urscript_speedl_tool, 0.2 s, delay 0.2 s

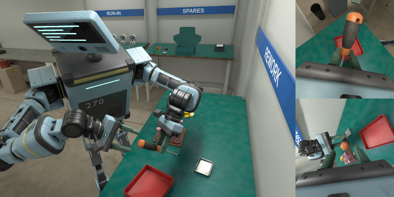R -89 467 534, 79 58 21, -47 79 -40, 60. L 15 540 565, -42 82 -38, -39 22 90, 27. Base. Camera 751, -3 49 87, 100 6 0

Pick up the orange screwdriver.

speedl(in_tool([0.000, 0.000, 0.000, 0.00, 0.00, 0.00]), a=5) # right
rq_move(116) # right
speedl(in_tool([0.000, 0.000, 0.000, 0.00, 0.00, 0.00]), a=5) # left
rq_move(254) # left
set_base([-0.021, 0.040, 0.20])
